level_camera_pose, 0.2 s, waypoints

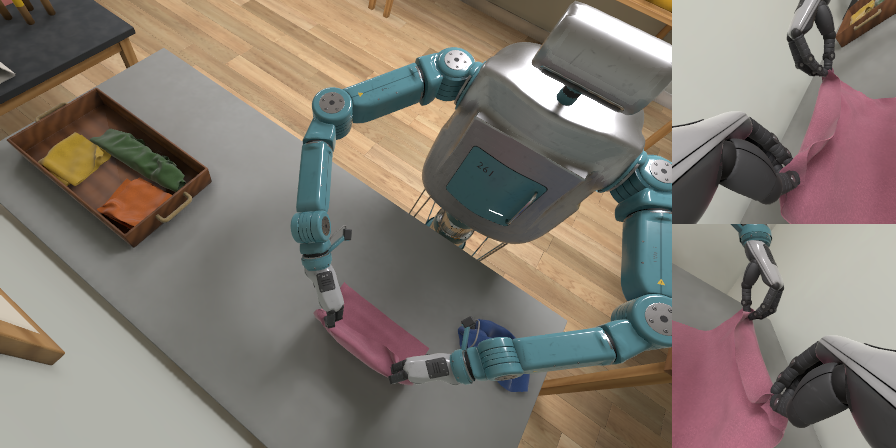R 87 839 218, 8 97 -25, 28 -26 -93, 0, tips 15 43 122, 21 56 124, 4 55 124. L 247 854 94, -25 97 -4, 95 25 16, 0, tips 16 -41 122, 21 -55 124, 4 -55 124. Base. Camera 1792, 10 87 48, 99 -12 0
R522710304508597475528474407000t500500500i500500500m500500500 L562714274475597496595525516000t500500500i500500500m500500500 B500500500

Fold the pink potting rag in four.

R519715301508596473527472408000t502507497i500495498m500499499 L560718269472596495595528516000t500490497i499508497m500503499
